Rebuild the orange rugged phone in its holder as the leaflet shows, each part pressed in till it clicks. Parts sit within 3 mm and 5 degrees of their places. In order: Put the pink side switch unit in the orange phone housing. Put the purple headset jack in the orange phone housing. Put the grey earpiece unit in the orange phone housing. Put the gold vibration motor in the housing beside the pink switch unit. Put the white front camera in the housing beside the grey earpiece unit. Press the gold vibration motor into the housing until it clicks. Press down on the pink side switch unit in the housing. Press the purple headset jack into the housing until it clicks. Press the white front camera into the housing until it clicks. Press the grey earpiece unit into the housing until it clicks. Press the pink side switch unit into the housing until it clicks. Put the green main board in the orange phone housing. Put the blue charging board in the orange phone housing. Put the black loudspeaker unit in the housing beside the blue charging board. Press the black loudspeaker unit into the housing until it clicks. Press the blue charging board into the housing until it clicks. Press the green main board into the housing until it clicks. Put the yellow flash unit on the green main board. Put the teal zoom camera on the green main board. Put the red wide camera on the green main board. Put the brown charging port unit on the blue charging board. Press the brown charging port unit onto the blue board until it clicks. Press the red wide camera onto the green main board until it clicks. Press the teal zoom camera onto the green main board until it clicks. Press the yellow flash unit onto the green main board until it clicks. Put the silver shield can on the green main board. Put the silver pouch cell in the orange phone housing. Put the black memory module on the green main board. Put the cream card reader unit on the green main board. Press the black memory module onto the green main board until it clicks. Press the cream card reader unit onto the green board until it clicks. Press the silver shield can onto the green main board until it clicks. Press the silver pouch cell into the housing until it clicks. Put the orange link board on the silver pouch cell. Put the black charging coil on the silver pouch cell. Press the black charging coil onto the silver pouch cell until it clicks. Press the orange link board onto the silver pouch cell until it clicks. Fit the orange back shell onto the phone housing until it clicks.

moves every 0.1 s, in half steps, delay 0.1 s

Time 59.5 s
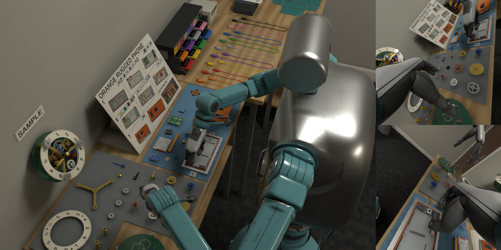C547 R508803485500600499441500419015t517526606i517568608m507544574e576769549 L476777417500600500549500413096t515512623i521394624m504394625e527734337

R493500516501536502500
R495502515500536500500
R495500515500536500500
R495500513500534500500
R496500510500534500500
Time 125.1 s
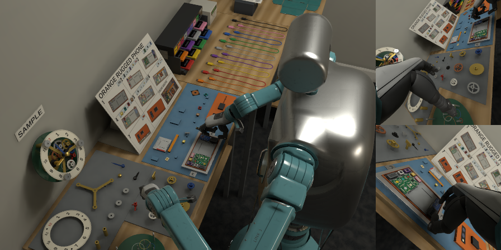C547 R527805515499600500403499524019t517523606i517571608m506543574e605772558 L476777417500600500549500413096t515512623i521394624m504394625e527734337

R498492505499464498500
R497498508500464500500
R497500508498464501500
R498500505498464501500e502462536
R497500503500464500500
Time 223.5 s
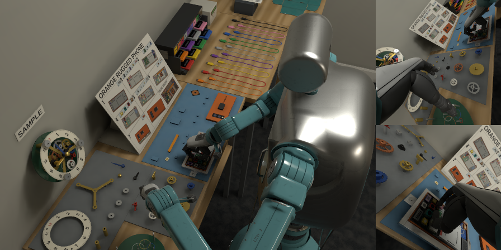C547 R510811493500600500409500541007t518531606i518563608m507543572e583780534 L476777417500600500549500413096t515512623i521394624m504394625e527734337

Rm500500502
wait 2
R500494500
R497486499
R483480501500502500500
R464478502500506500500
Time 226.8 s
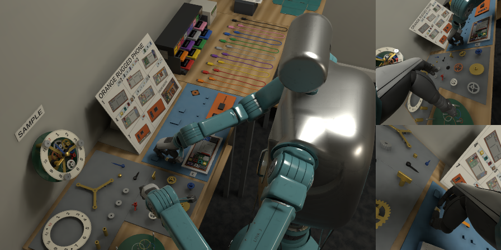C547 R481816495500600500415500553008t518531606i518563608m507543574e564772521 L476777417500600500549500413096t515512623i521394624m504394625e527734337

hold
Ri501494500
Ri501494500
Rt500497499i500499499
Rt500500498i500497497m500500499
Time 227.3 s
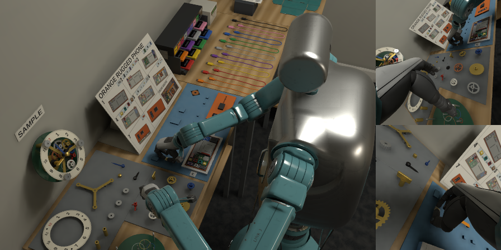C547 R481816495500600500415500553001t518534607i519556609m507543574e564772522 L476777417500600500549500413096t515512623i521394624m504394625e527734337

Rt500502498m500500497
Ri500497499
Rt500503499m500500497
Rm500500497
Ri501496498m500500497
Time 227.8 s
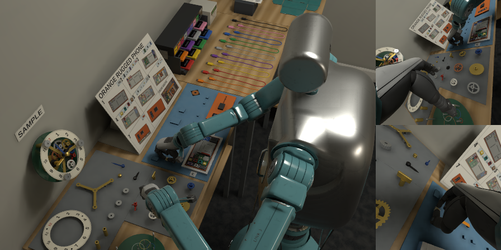C547 R481816495500600500415500553001t518534606i518557608m507543570e564772522 L476777417500600500549500413096t515512623i521394624m504394625e527734337

Rm500500497
hold
R500496500m500500497
R500490500
R511482500500498500500
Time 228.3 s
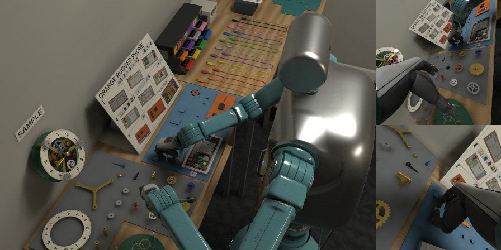C547 R481815495500600500415500553001t518534606i519556608m507544566e564772522 L476777417500600500549500413096t515512623i521394624m504394625e527734337

R530476499500496500500
R556472499500494500500
R584470498500490500500e549522540
R598474496500488500500e558522546
R602486497500488500500e562522540
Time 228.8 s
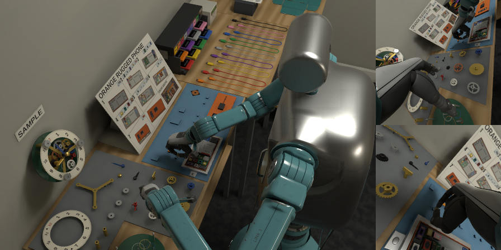C547 R495808494499600500412499548001t518534607i519556608m507543565e571776527 L476777417500600500549500413096t515512623i521394624m504394625e527734337

R589496496499490498500e558518530
R566502497499492498500e543510521
R542504498501494497500
R526504500
R513504501500498500500
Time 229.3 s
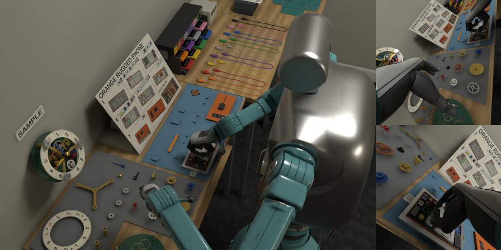C547 R514807493500600500409500541001t518534607i519556608m507543565e585780535 L476777417500600500549500413096t515512623i521394624m504394625e527734337

R504502500
hold
hold
hold
hold
R497508499501502497500
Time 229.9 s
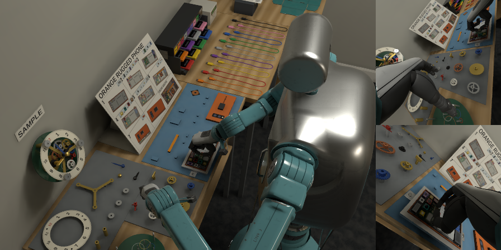C547 R514808493500600500408500540001t518534607i519556608m507543565e585780536 L476777417500600500549500413096t515512623i521394624m504394625e527734337

R497516497
R499516498
R500512500
R501508502
R500506500
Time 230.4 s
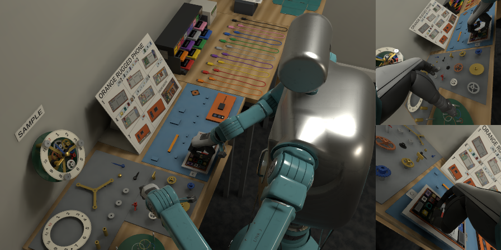C547 R514811493501600500409501541001t518534607i519556608m507543565e586780535 L476777417500600500549500413096t515512623i521394624m504394625e527734337

hold
hold
hold
Rt500501499i500498499
Rt500500499i500499500
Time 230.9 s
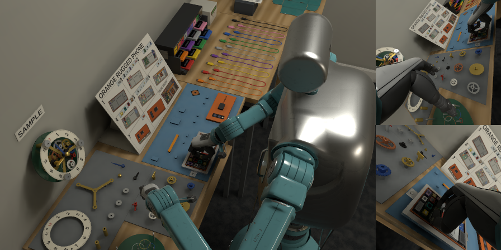C547 R514811493501600500409500541001t518534607i519556608m507543565e586780535 L476777417500600500549500413096t515512623i521394624m504394625e527734337

Rt500499500i500501500
Rt500498500i500502500
Rt500497500i500503500
Rt500497500i500504500
Ri500504500
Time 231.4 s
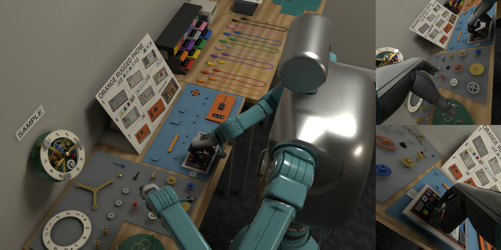C547 R514811493501600500409501541006t518531606i519559608m507543565e586780535 L476777417500600500549500413096t515512623i521394624m504394625e527734337

Rt500500501
Rt500501500
hold
hold
R500494500t500495500i499506500m500500504
R500486500m500500506
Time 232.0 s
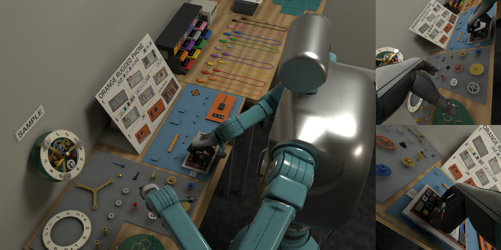C547 R514811493501600500409501541007t518531606i519562608m507543565e586780535 L476777417500600500549500413096t515512623i521394624m504394625e527734337

R498478501500492500500m500500506
R496474500500482500500m499500505
R492470501500472500500
R490470502500464500500m500500502
R488480503500462500500
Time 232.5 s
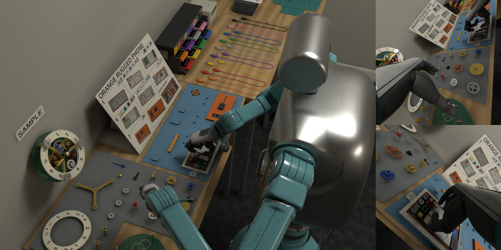C547 R513805493501600500404500526015t518526607i518568608m506543573e584778538 L476777417500600500549500413096t515512623i521394624m504394625e527734337

R486492502498462501500e491478541
R484498502498462501500
R486502502500462500500m500500501
R487500501500462500500
R490500502500464500500
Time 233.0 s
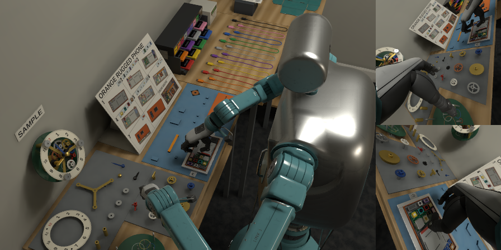C547 R509803494500600500400500491015t518526607i518568608m506543574e582773548 L476777417500600500549500413096t515512623i521394624m504394625e527734337

R493500503500468500500
R494500500498474501500
R496500500497484499500
R498500501499492498500
R500500500500496500500
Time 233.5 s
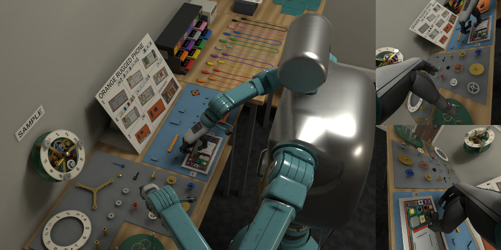C547 R507803494500600500405500468015t518526607i518568608m506543574e580769553 L476777417500600500549500413096t515512623i521394624m504394625e527734337

hold
hold
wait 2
Rt503502501i499503502m500500501
Rt523513503i499517509m499499515
Rt542532496i501544508m497529545
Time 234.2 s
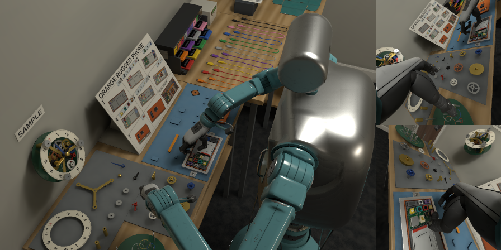C547 R507803494500600500406500466014t525529609i517574612m506542579e580768553 L476777417500600500549500413096t515512623i521394624m504394625e527734337

Rt543549482i506563492m497582543
Rt523556470i508553480m499601512
Rt494550469i508528482m501574485
Rt488530479i505510490m501530483
Rt491512492i501500501m500506495
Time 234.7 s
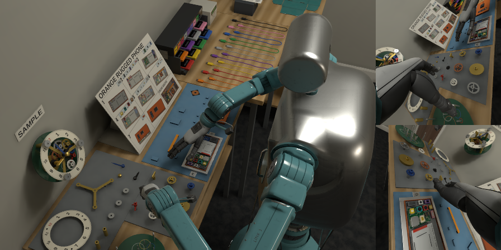C547 R507803494500600500406500467029t561600575i526642599m504647609e580768553 L476777417500600500549500413096t515512623i521394624m504394625e527734337

Rt498494504i494478519m500478512
Rt495478513i491445530m500433514
Rt484464513i492420522m501406481
Rt471456503i497435507m502428454
Rt473464496m501467458
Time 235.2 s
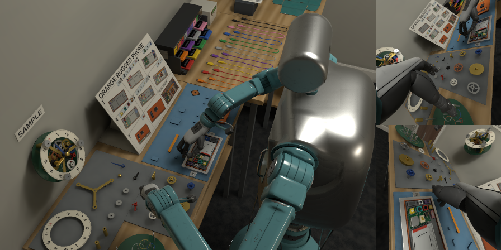C547 R507803494500600500406500466000t542569588i516564628m505550597e580768553 L476777417500600500549500413096t515512623i521394624m504394625e527734337

Rt480476494
Rt490489496i500496499m500499496
Ri500497499m501499498
R503502501t498498498m501499498
R507506501500498500500t499499499i500501501m500499498
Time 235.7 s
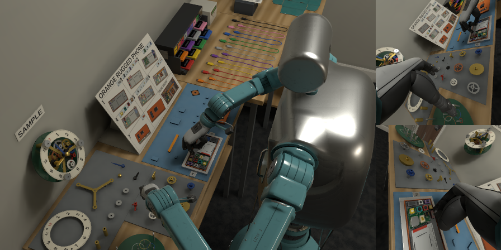C547 R507803494500600500406500467000t522545581i517551625m506543578e580768553 L476777417500600500549500413096t515512623i521394624m504394625e527734337

R512510502i500499500m500501497
R513510501500498500500i500498500
R511510500500498500500i501496499
R504512500
R500510500
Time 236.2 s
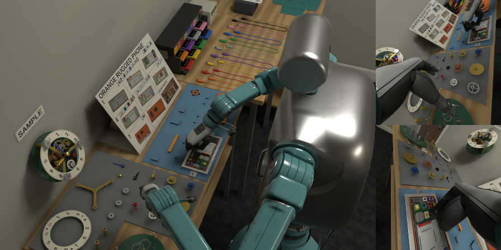C547 R510805494500600500406500465000t521544580i517549625m506544574e583769554 L476777417500600500549500413096t515512623i521394624m504394625e527734337

R500506500
hold
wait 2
R500502500
R500508500
R500516500
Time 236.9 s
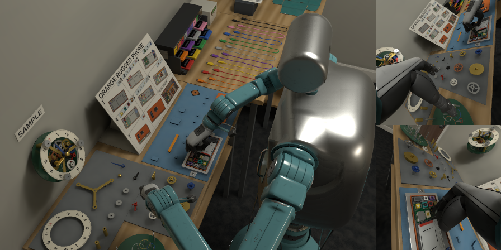C547 R510807494500600500406500465000t521544580i518548625m506544574e584769554 L476777417500600500549500413096t515512623i521394624m504394625e527734337

R501524502
R503534501i499502501
R505540502
R510540503i499504502
R510538504i498508503
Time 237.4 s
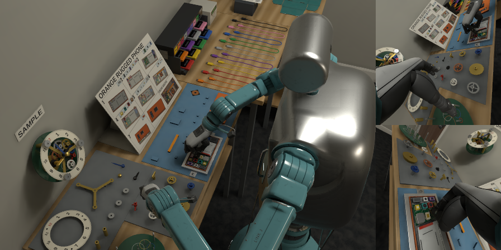C547 R509808494498600499406498465000t521543580i518542622m506544574e584770554 L476777416500600500549500413096t515512623i521394624m504394625e527734337

Ri498509503
Ri498508503
R513534505i498509503
R512516504i498510504
R512496504i498511504
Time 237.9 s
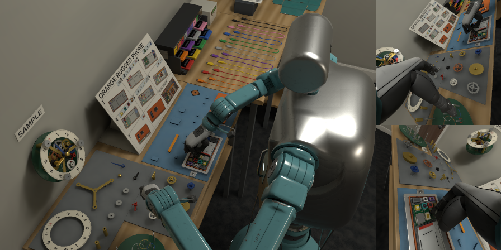C547 R509808494498600499406498465000t521544580i518542622m506544574e584770554 L476777416500600500549500413096t515512623i521394624m504394625e527734337

R510488504i498510503
R510484503i498508502
R520488501i500499500
R527496502502502499500i501495499
R520506502
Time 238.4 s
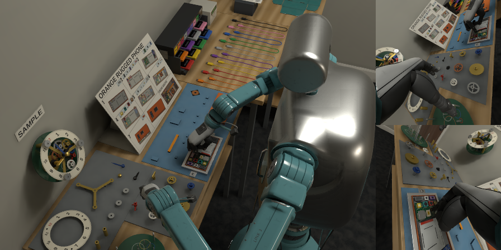C547 R513805494500600500406500465000t521544580i516552626m506544574e586769555 L476777417500600500549500413096t515512623i521394624m504394625e527734337

R509514501500502500500
R500522500
R500524500i500501500
R503528501
R504534500i499502501
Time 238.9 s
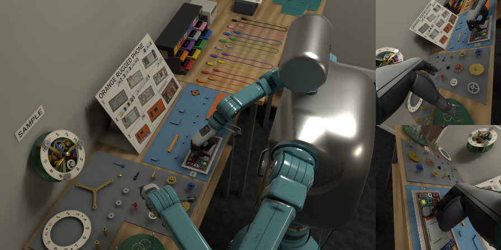C547 R515807494499600500406499466000t521544580i518545623m506544574e588770555 L476777417500600500549500413096t515512623i521394624m504394625e527734337

Ri499506502
R507532501
Ri499507502
R512532502i498510504
R512528502
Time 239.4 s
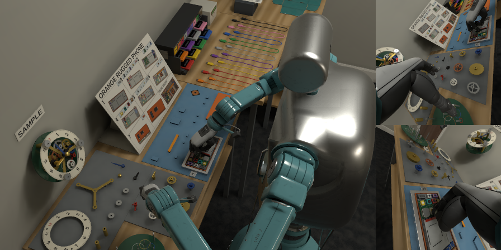C547 R514808494498600499406498466000t521544580i518542622m506544574e588770555 L476777416500600500549500413096t515512623i521394624m504394625e527734337

R512512502i498511504
R512496502e497492508
R511488500i498509503
R509484496i498509502
R518490491i500497499
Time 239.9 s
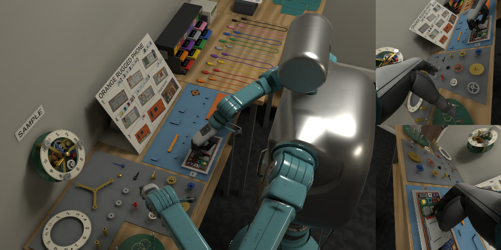C547 R516806494500600500406500466000t521544580i516554626m506544574e587769556 L475777417500600500549500413096t515512623i521394624m504394625e527734337

R524496490i501494498
R518506492i501496499
R507514497i500501500
R500522500
R498524501i500501500
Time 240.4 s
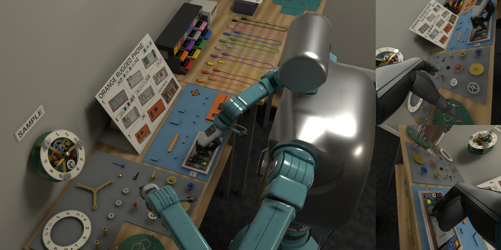C547 R520807493500600500406500466000t521544580i518546624m506544574e590770555 L476777417500600500549500413096t515512623i521394624m504394625e527734337

R500526500
R504530500i499502501
R507532501
hold
Ri499507502
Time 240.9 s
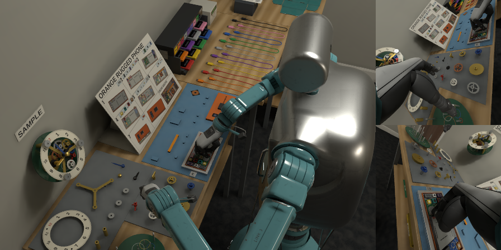C547 R518808492498600499406498466000t521543581i518541622m506544574e590771555 L476777416500600500549500413096t515512623i521394624m504394625e527734337

Ri498508503
R510528503i498509503
R512512502i498510504
R510494504i498511504
R505486513501502497500i498509503
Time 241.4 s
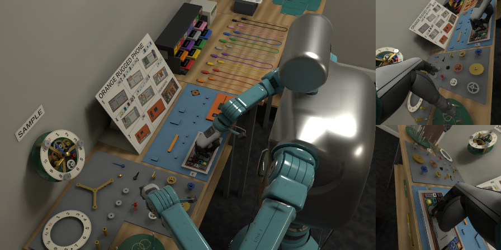C547 R519808493499600500406499466000t521544580i518544623m506544574e590771555 L476777417500600500549500413096t515512623i521394624m504394625e527734337

R501484530500506500500i499508502
R505490554500512500500i500498500
R507498570500514500500i501496499
R505504550500510500500i501496499
R501510519
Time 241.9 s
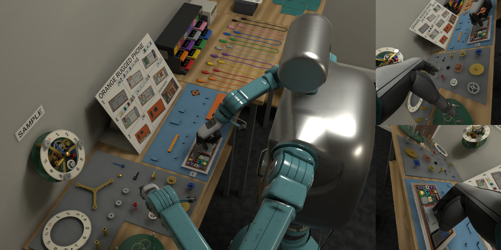C547 R521805505500600500403500474000t521544580i517550625m506544574e596766562 L476777417500600500549500413096t515512623i521394624m504394625e527733337

R499518503
R500524500
R504528498
R506534500
hold
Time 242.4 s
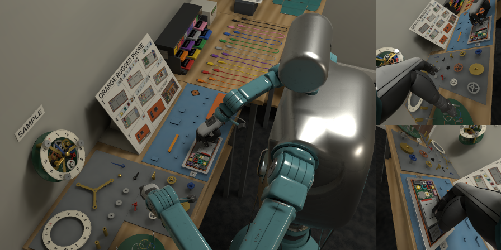C547 R520807505499600499403499475000t521544580i518545624m506544574e597767562 L476777416500600500549500413096t515512623i521394624m504394625e527733337

R509532501i499505502
hold
hold
R512512502
R512494502i498507502
R504486500i498506502
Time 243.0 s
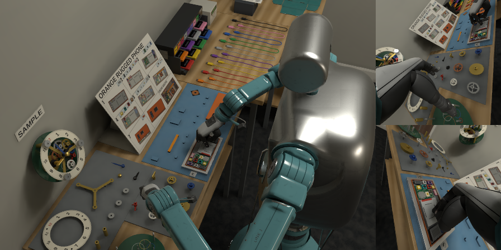C547 R521807505500600499403500475000t521544580i517547624m506544574e597767562 L476777416500600500549500413096t515512623i521394624m504394625e527734337

R500482500i499504501
R499482498i500501500
R500486500i500499500
R500492500
hold
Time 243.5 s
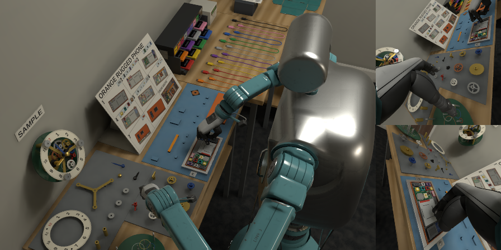C547 R521803506501600500403500475000t521544580i517547624m506544574e596766563 L475777417500600500549500413096t515512623i521394624m504394625e527734337

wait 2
Rt500500502i500503501
Rt499498518i498517504
Rt497481538i498537503
Rt495458540i498547499
Rt496449523i500540496
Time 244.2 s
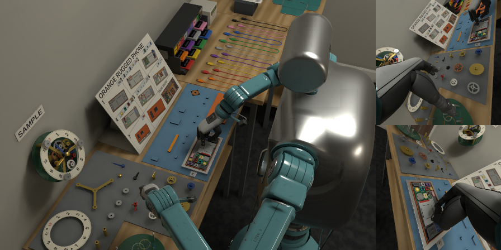C547 R521803506501600500403501475008t519535610i515573629m506544574e596766563 L476777417500600500549500413096t515512623i521394624m504394625e527734337

hold
Rt499481497
hold
Ri500503499
R496500502500504500500t500508501i500494501
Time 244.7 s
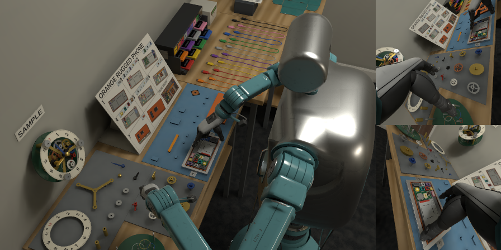C547 R521803506501600500403501475070t515488623i515603625m506544574e596766563 L476777417500600500549500413096t515512623i521394624m504394625e527734337

R487502505500510500500t500515501i500488501
R475502512500518500500t500515499i500488500
R463502520500526500500t500512493i500493497e478506488
R449502528500530500500t500512486i500493489
R438502532500532500500t500510485i500489483
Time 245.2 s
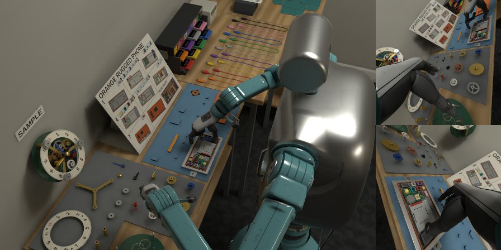C547 R513803510501600500400501493040t516510617i516586622m506544574e591767560 L476777417500600500549500413096t515512623i521394624m504394625e527734337

R430500535501532502500t501510489i501490485
R430500535503532501500t501512495i501490493
R434500534503532501500i501490498
R444506527500532500500t501510499i501488500
R457510522500530500500i501492500
